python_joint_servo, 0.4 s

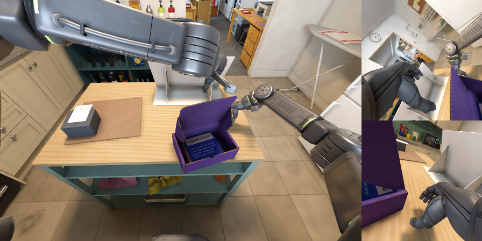R joints 67 40 -71 58 116 -64 -43, 603 -210 915, -24 27 -93, 62 78 7, 48, tips 13 9 104, 18 69 105, 3 70 105, -11 70 102, -23 72 92. L joints 129 14 -108 109 63 -54 75, 509 -94 1186, 39 -3 -92, -75 57 -33, 66, tips 13 0 104, 18 -79 105, 3 -78 105, -11 -79 102, -23 -80 90. Torso joints 744. Base. Head 0 47. Camera 135 -1 1414, 68 0 -73, 0 -100 0
right.servo_j([1.167, 0.707, -1.247, 1.011, 2.030, -1.113, -0.746])
right.gripper.move(0.048)
right.move_thumb(0.013, 0.009, 0.104)
right.move_index(0.018, 0.069, 0.105)
right.move_middle(0.003, 0.070, 0.105)
right.move_ring(-0.011, 0.070, 0.102)
right.move_little(-0.023, 0.072, 0.092)
left.servo_j([2.252, 0.240, -1.887, 1.896, 1.093, -0.949, 1.303])
left.gripper.move(0.066)
left.move_thumb(0.013, 0.000, 0.104)
left.move_index(0.018, -0.079, 0.105)
left.move_middle(0.003, -0.078, 0.105)
left.move_ring(-0.011, -0.079, 0.102)
left.move_little(-0.023, -0.080, 0.090)
torso.move(0.744)
base.move(0.000, 0.000, 0.000)
head.move(0.001, 0.819)

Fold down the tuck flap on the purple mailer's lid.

right.servo_j([1.168, 0.701, -1.248, 1.000, 2.025, -1.109, -0.748])
right.move_index(0.018, 0.070, 0.105)
right.move_middle(0.004, 0.070, 0.105)
right.move_little(-0.023, 0.071, 0.092)
left.servo_j([2.253, 0.273, -1.909, 2.135, 0.992, -0.885, 1.183])
left.move_index(0.018, -0.080, 0.105)
left.move_middle(0.004, -0.078, 0.105)
left.move_ring(-0.010, -0.079, 0.102)
